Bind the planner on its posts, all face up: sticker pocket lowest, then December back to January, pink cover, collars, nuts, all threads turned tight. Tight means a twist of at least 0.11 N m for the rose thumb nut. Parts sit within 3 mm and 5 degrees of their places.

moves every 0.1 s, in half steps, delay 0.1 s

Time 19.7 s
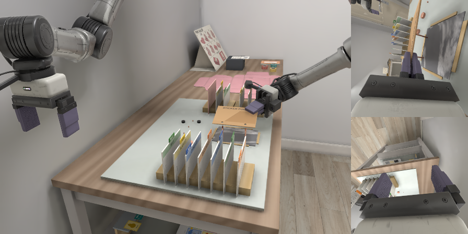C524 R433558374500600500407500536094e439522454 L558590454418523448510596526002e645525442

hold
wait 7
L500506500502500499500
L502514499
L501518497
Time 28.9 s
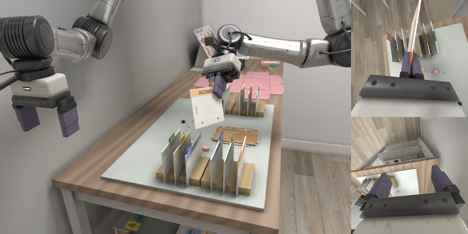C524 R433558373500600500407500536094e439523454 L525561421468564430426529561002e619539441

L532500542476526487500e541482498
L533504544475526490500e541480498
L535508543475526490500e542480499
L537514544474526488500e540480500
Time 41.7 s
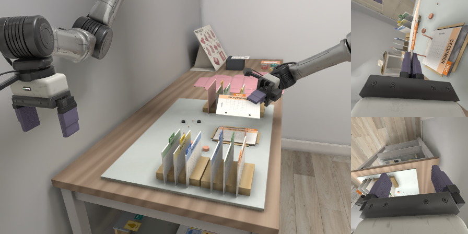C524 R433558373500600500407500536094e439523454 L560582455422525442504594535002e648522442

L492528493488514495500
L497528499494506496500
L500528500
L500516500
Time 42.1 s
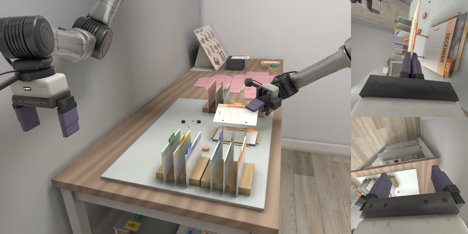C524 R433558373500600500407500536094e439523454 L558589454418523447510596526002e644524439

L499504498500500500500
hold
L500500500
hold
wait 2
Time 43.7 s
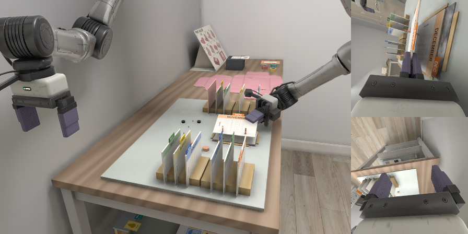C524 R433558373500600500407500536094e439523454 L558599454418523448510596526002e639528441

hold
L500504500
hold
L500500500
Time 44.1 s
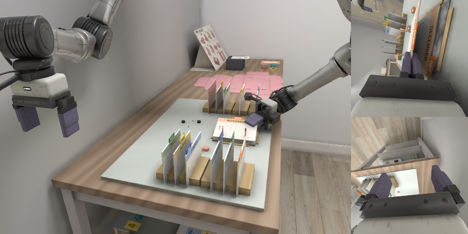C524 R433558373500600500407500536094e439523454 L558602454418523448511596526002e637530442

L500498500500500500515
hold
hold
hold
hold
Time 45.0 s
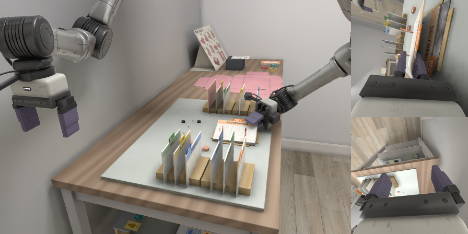C524 R433558373500600500407500536094e439523454 L558601454418523448511596526017e638530442

L545496524505496502500
L545488520509492505500
L531476505515484508500
L515468486522476509500
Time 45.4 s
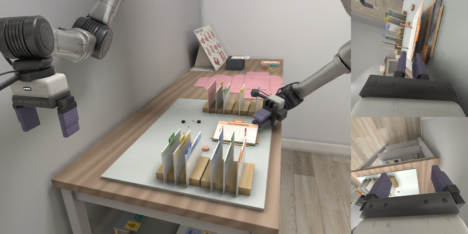C524 R433558374500600500407500536094e439523454 L567600458419524446508595530017e642527444

L505464473525474510500
L499466467524474513500
L493468463524474513500
L489468459525474510500e510488484
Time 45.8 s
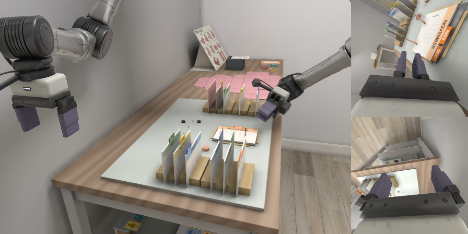C524 R433558373500600500407500536094e439523454 L569593453428528437494588547017e647523443

L483470452525474510500
L482472449524474513500
L477474449524474513500
L474476446525474510500
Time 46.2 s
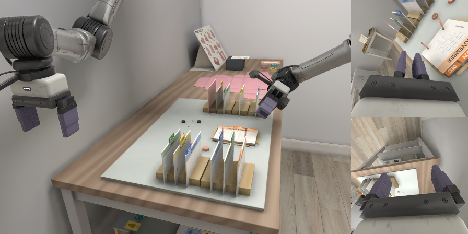C524 R433558373500600500407500536094e439523454 L566586443439536430476577560017e649521440

L472478443525474510500
L470478443526474512500
L468480444524474513500e486506480
L468484444523474511500e482508478
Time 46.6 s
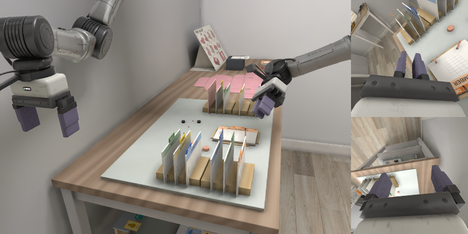C524 R433558373500600500407500536094e439523454 L559581431450546426458561567017e649520437

L466486445525474510500e479510479
L466486445525474510500
L468488449525474510500
L470490452526474512500
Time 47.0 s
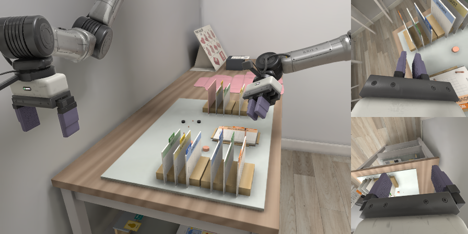C524 R433558373500600500407500536094e439522454 L552578419461556427440544566017e644523433

L471492454524474513500
L472492456523474511500
L475494463525474510500e472514483
L478498469525474510500e473512482
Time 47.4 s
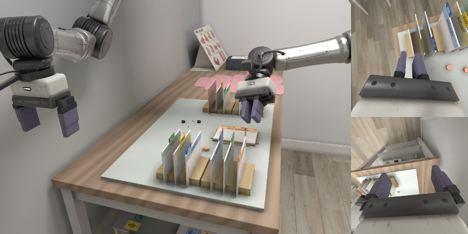C524 R433558373500600500407500536094e439523454 L546576409469566432424526560017e638526430

L482500473525474510500
L486500480525474510500
L489502487521476512500
L496504493518480509500
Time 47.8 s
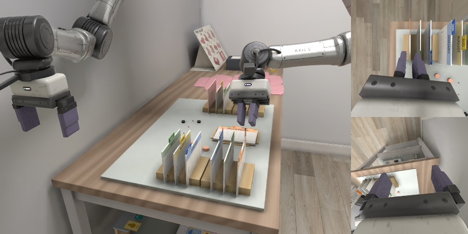C524 R433558373500600500407500536094e439523454 L541576403477577440412509547017e633528427

L498504496513486505500
L497500499508492503500
L497500499504496503500
hold
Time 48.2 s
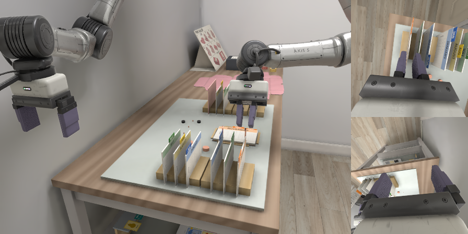C524 R433558373500600500407500536094e439523454 L540576402479582446407501537017e631529428

hold
hold
L501520502
L503540501
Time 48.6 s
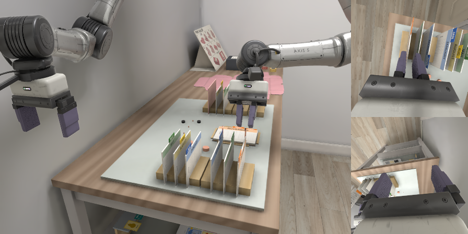C524 R433558373500600500407500536094e439523454 L540576402479582446407500536017e631529428

L500558500e492506506
L500568500e487508506
L500556500
L501536502502500499482
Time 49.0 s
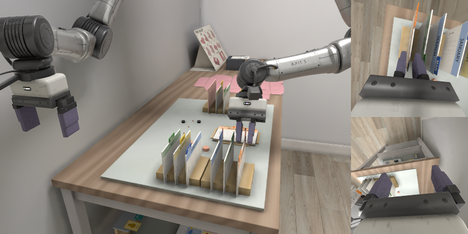C524 R433558373500600500407500536094e439523454 L541590402479582446407500536017e630531430

L501518502
L500506500500500500500
hold
L500500500
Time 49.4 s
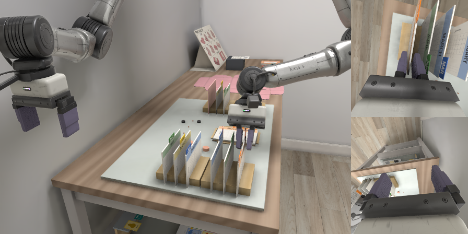C524 R433558373500600500407500536094e439523454 L541593402480582447407500536010e628532431

hold
hold
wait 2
L500478500
L500454500498502501500
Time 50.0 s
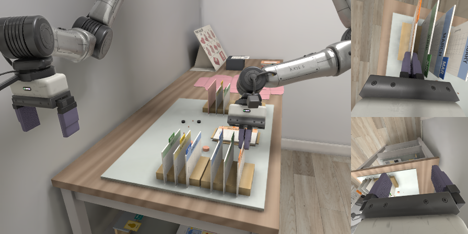C524 R433558373500600500407500536094e439523454 L541593402480582447407500536002e628532431

L502438504492508497500
L504434509485516492500e518486487
L506442517480522490500e519484489
L510452520475526490500e522486494
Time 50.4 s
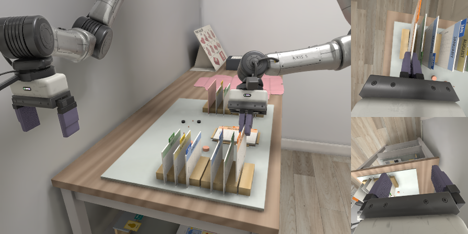C524 R433558373500600500407500536094e439523454 L541581403478579443409505542002e632530429

L511460526474526488500e522488500
L515468531474526488500e521488503
L515474535474526488500
L518478536474526488500
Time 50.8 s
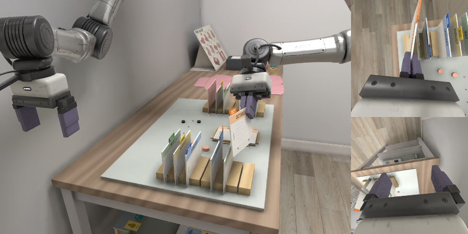C524 R433558373500600500407500536094e439523454 L543572409472570434420522556002e637527429

L519484540475526490500
L520488541475526490500
L521494543474528488500
L522498545474526488500
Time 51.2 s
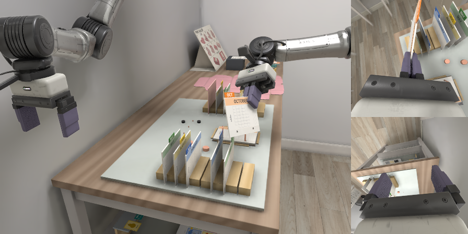C524 R433558373500600500407500536094e439523454 L548568417463559428435540565002e642524431

L522502545475526490500e519486506
L520506546475526490500
L519508544474526488500
L519512548476526487500
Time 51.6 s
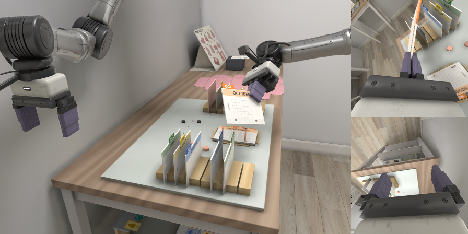C524 R433558373500600500407500536094e439523454 L553568427453547426453558567002e647521433

L518516547476526487500
L518518545474526488500
L516522541475526490500
L514524542477526489500
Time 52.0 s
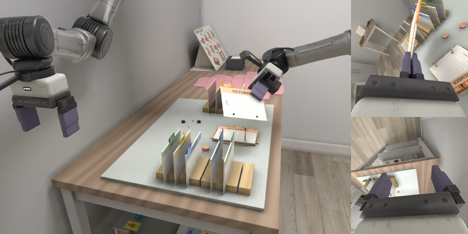C524 R433558373500600500407500536094e439523454 L557571437442538428472574561002e649519436

L510526539476526487500e496504500
L507526537474526488500
L503528534475526490500
L502530532477526489500
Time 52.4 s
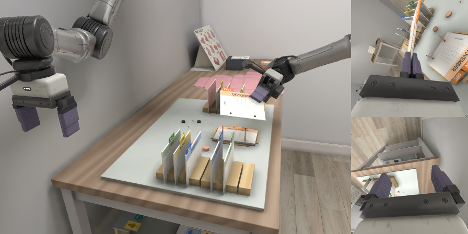C524 R433558374500600500407500536094e439523454 L559576445432531433488585551002e649520437

L498532528476526487500
L493532521477526489500
L494530514480520492500
L496526511486514494500
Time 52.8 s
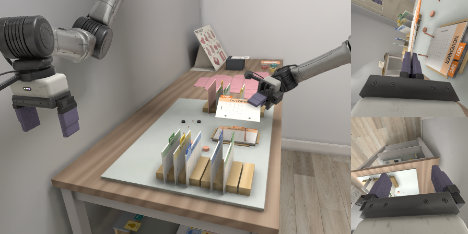C524 R433558374500600500407500536094e439523454 L559583453421524444506594533002e646523437

L497528508
L499528503499502498500
L500516500
hold
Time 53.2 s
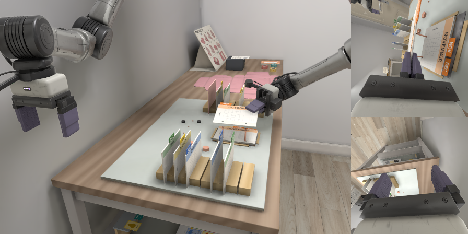C524 R433558374500600500407500536094e439523454 L558590454418523448510596526002e643525438

hold
L499508498
L498516496
L499518498
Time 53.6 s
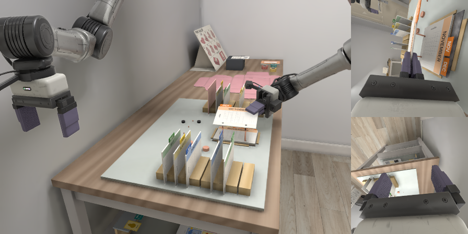C524 R433558373500600500407500536094e439523454 L558591454418524448511596526002e643526438

L500520500
L500530500
L499538498
L500536500
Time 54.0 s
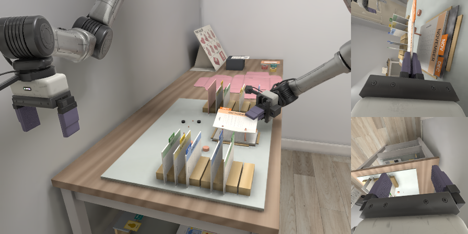C524 R433558374500600500407500536094e439523454 L558596454418523448510596526002e640528439

L500526500
L500514500
hold
hold
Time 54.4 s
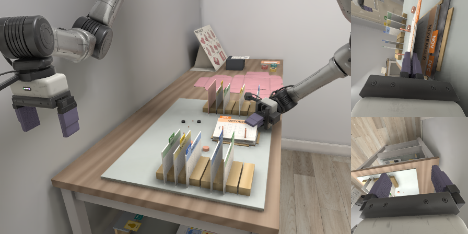C524 R433558373500600500407500536094e439523454 L558602454418523448511596526002e637530441

L500500500
L500500500500500500515
hold
hold
hold
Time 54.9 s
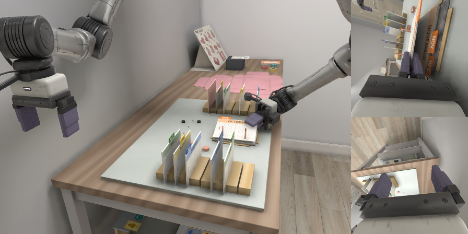C524 R433558373500600500407500536094e439523454 L558602454418524447511596526010e637530441

hold
hold
L503500501
L519500511
L536498523e511494504
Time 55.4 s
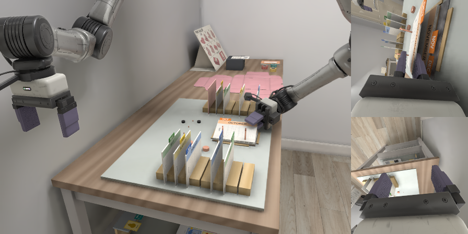C524 R433558373500600500407500536094e439523454 L559602454418523447510596526017e637530441

L546488526503496501500
L545474520506492504500
L537448511514484506500
L526428503522478509500
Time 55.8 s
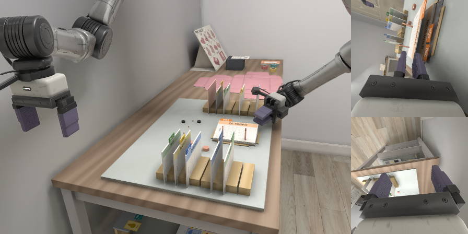C524 R433558373500600500407500536094e439523454 L568597459420524445508595531017e641527442

L515426504524474513500
L507432514524472513500
L500440527524474513500
L495446536524474513500
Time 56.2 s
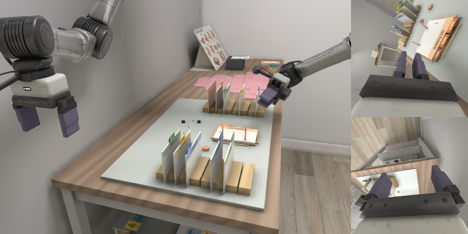C524 R433558373500600500407500536094e439523454 L571582461430530435493587548017e650521444

L491454545526474512500e499506534
L485460552526474512500
L482466558524474513500
L480472563524474513500
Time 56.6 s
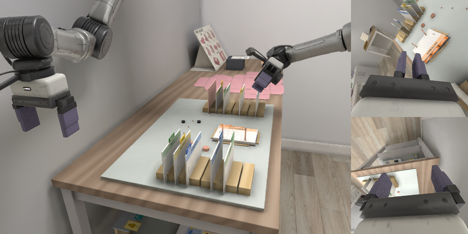C524 R433558373500600500407500536094e439523454 L569572471440537429474575561017e651521451

L477478567526474512500
L474484570525474510500
L474490573523474511500
L472494574524474513500e461518570
